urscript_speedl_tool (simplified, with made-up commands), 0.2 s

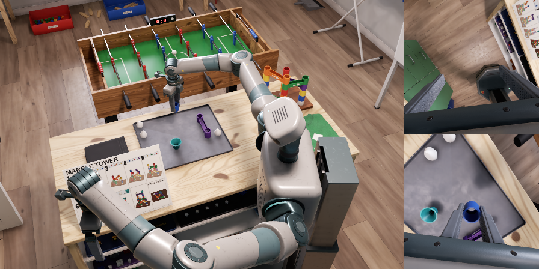R -167 1464 1623, -1 100 1, 47 0 88, 34. L -316 1109 654, 0 100 0, 3 0 100, 128. Base. Camera 1610, -1 72 70, 100 2 0

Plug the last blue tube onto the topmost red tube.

right: speedl(in_tool([-0.184, 0.213, -0.087, 0.00, 0.00, 0.00]), a=5)
right: rq_move(255)
left: speedl(in_tool([0.000, 0.000, 0.000, 0.00, 0.00, 0.00]), a=5)
left: rq_move(0)
set_base([0.000, 0.000, 0.00])
